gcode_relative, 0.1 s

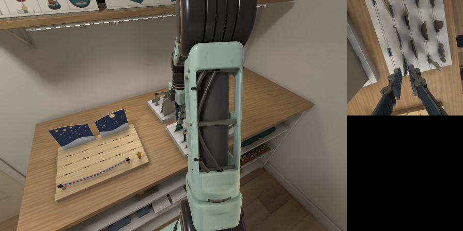R 466 -171 118, 0 0 -100, -100 -1 0, 18. Base. Head -27 43. Camera -6 97 637, 66 -33 -68, -45 -89 0

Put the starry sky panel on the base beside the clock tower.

G91 G1 X0.0 Y0.0 Z3.8
